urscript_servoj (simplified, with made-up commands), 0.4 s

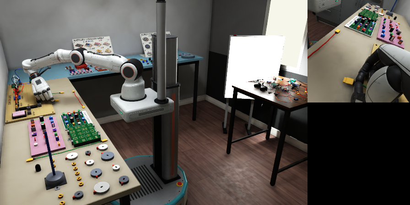R joints 43 73 34 -108 -141 108, 515 -379 856, -31 0 -95, 0 100 0, 0, tips 24 54 154, 27 74 156, 9 61 93, -14 58 83, -30 58 75. Torso joints 529. Base. Camera 604 1379 1516, -41 -82 -39, -89 45 -2
servoj([0.7441, 1.2765, 0.5966, -1.8920, -2.4665, 1.8935])
rq_move(255)
set_thumb([0.024, 0.054, 0.154])
set_index([0.027, 0.074, 0.156])
set_middle([0.009, 0.061, 0.093])
set_ring([-0.014, 0.058, 0.083])
set_little([-0.030, 0.058, 0.075])
set_torso([0.529])
set_base([0.000, 0.000, 0.0000])

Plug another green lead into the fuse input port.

servoj([0.7476, 1.2413, 0.6296, -1.8894, -2.4725, 1.8952])
set_thumb([0.024, 0.059, 0.153])
set_index([0.027, 0.070, 0.155])
set_middle([0.009, 0.063, 0.091])
set_ring([-0.015, 0.060, 0.080])
set_little([-0.031, 0.059, 0.073])
